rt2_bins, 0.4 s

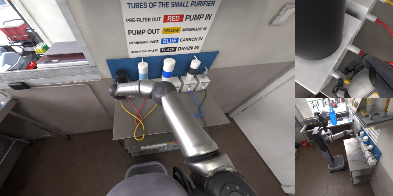R 594 121 36, 44 52 -73, -1 -81 -58, 2, tips 16 28 90, 15 48 91, 6 38 53, -9 36 47. Base. Head -8 52. Camera 127 -11 608, 61 -9 -79, -14 -99 0

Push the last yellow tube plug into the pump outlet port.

0 128 128 127 128 128 128 227 126 110 136 125 145 137 128 128 128 128 128 128 128 128 128 128 128
